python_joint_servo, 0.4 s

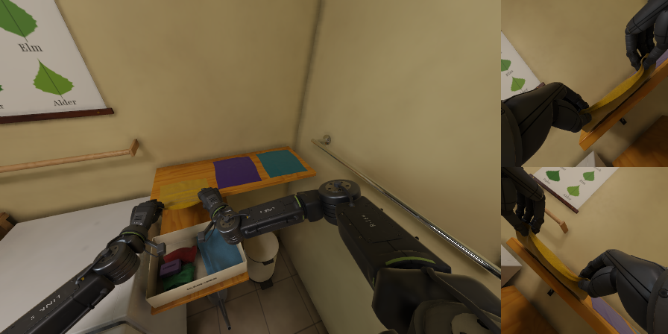R joints 72 32 -101 107 -21 -64 103, 597 -14 298, 70 19 -69, 66 18 73, 0, tips 12 41 102, 18 47 105, 3 46 105, -10 39 101, -23 44 92. L joints 37 46 -57 112 -22 -40 78, 598 130 299, 70 -19 -68, -66 17 -73, 0, tips 13 -40 102, 18 -47 105, 4 -45 104, -11 -41 102, -23 -43 92. Torso joints 804. Base. Head -20 35. Camera 137 -29 751, 76 -28 -58, -34 -94 0
right.servo_j([1.255, 0.550, -1.760, 1.862, -0.372, -1.111, 1.796])
right.gripper.move(0.000)
right.move_thumb(0.012, 0.041, 0.102)
right.move_index(0.018, 0.047, 0.105)
right.move_middle(0.003, 0.046, 0.105)
right.move_ring(-0.010, 0.039, 0.101)
right.move_little(-0.023, 0.044, 0.092)
left.servo_j([0.644, 0.807, -0.998, 1.957, -0.377, -0.705, 1.358])
left.gripper.move(0.000)
left.move_thumb(0.013, -0.040, 0.102)
left.move_index(0.018, -0.047, 0.105)
left.move_middle(0.004, -0.045, 0.104)
left.move_ring(-0.011, -0.041, 0.102)
left.move_little(-0.023, -0.043, 0.092)
torso.move(0.804)
base.move(0.000, 0.000, 0.000)
head.move(-0.350, 0.619)

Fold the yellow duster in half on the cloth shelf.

right.servo_j([1.366, 0.650, -1.735, 2.106, -0.060, -1.204, 1.637])
right.move_thumb(0.015, 0.055, 0.094)
right.move_index(0.017, 0.036, 0.101)
right.move_middle(0.004, 0.042, 0.103)
right.move_ring(-0.010, 0.040, 0.101)
left.servo_j([0.781, 0.866, -1.062, 2.182, -0.025, -0.976, 1.182])
left.move_thumb(0.015, -0.053, 0.095)
left.move_index(0.017, -0.036, 0.101)
left.move_middle(0.004, -0.041, 0.102)
